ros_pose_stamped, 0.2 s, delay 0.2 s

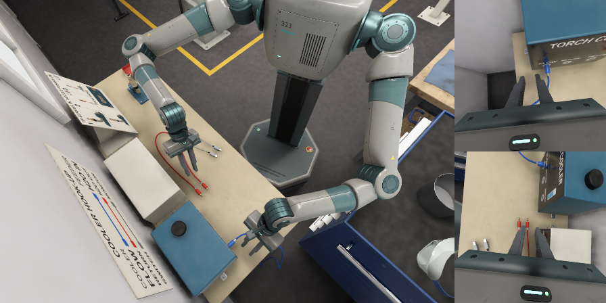R 605 -225 975, 34 26 -91, 88 -43 20, 26. L 762 103 918, 44 -17 -88, -36 -93 0, 29. Base. Camera 819 123 1862, -35 -26 -90, -45 89 -7
right_pose: {position: {x: 0.6055, y: -0.2253, z: 0.9748}, orientation: {x: -0.817, y: -0.534, z: -0.216, w: 0.017}}
right_gripper: {position: 0.0257}
left_pose: {position: {x: 0.7617, y: 0.1025, z: 0.9176}, orientation: {x: 0.954, y: -0.175, z: 0.237, w: 0.044}}
left_gripper: {position: 0.0286}
base: {forward: 0.0000, left: 0.0000, turn_left: 0.000}

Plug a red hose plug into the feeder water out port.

right_pose: {position: {x: 0.6221, y: -0.2226, z: 0.8924}, orientation: {x: -0.799, y: -0.576, z: -0.176, w: -0.003}}
left_pose: {position: {x: 0.7616, y: 0.1026, z: 0.9176}, orientation: {x: 0.954, y: -0.175, z: 0.238, w: 0.044}}
base: {forward: -0.0001, left: 0.0000, turn_left: 0.000}
